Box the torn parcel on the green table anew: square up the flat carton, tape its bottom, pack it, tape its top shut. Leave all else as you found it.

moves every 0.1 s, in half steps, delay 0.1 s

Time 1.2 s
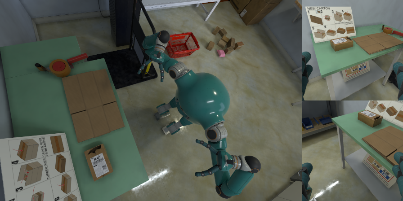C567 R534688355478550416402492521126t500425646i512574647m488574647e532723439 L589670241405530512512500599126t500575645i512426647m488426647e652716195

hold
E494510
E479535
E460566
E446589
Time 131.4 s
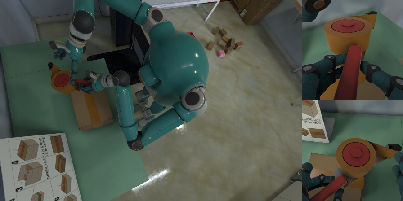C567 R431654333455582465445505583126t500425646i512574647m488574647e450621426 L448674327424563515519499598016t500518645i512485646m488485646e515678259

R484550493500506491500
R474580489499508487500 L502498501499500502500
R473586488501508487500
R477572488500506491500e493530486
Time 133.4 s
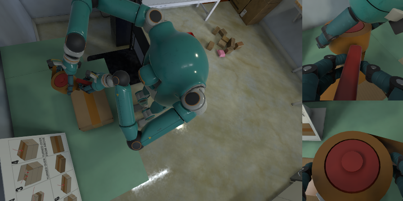C567 R424678328461587468451510587111t500436646i512563647m488563647e448632421 L448673327424563515519500598016t500518645i512485646m488485646e515677259

Rt500506499i500490499m500490499
Rt500506500i500495500m500496500
Rt500500501
R500498500t500511503i500489502m500489502
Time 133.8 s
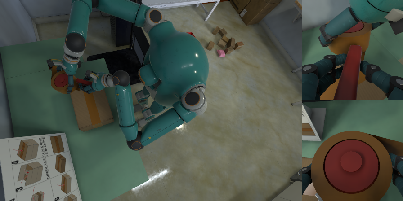C567 R424678328461587468451510587103t500438645i512558646m488559646e448632421 L448673327424563515519500598016t500518645i512485646m488485646e515677259

Rt500524503i500479502m500479502
Rt500530501i500475501m500475501 L500498500
hold
Rt500533499i500473499m500473499
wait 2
L500500500500500500500t500477490i500518492m500518492
Lt500490497i500508497m500508497
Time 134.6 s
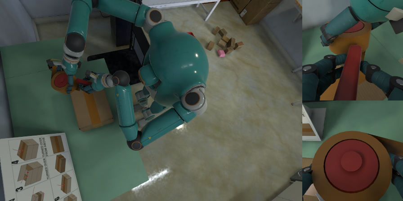C567 R424677328461587468451510587099t500440646i512556647m488557647e448632421 L448674327424563515519500598016t500518645i512485646m488485646e515677259

Lt500501500i500499500m500499500
Lt500502500i500498500m500498500
Lt500503500i500497500m500498500
Lt500503500i500497500m500497500
Lt500510500i500489500m500490500
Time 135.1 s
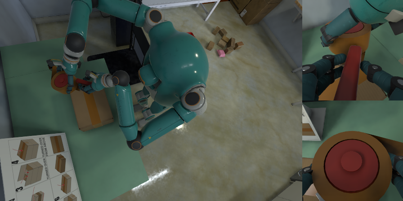C567 R424678328461587468451510587099t500440646i512556647m488557647e448632421 L448673327424563515519500598022t500521646i512482647m488482646e515677259

Lt500508500
Lt500506500
Lm500496501
hold
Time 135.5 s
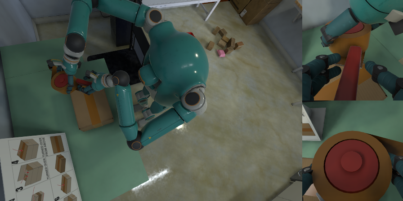C567 R424678328461587468451510587099t500440646i512556647m488557647e448632421 L448673327424563515519500598040t500530646i512472647m488472646e515677259

hold
L511476494t500506500i500494500m500494500
L523452488t500515500i500485500m500486500
L530446476499502502500t500518500i500482500m500482500
